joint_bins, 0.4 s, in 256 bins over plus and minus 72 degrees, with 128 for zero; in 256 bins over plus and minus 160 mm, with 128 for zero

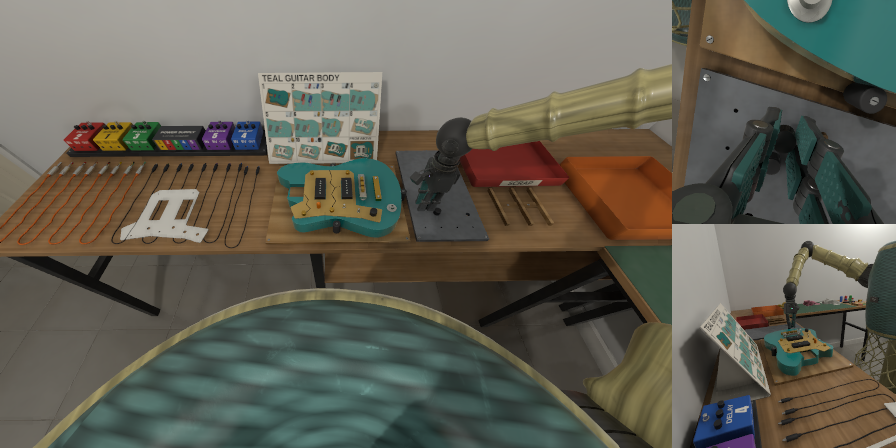R joints 127 40 36 120 -76 -55 -36, 631 -212 64, -1 0 -100, 99 13 -1, 17. Torso joints 647. Base. Head 7 55. Camera 122 8 634, 57 7 -82, 12 -99 0

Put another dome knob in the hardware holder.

124 126 126 127 124 132 130 21 128 128 128 128 128 128
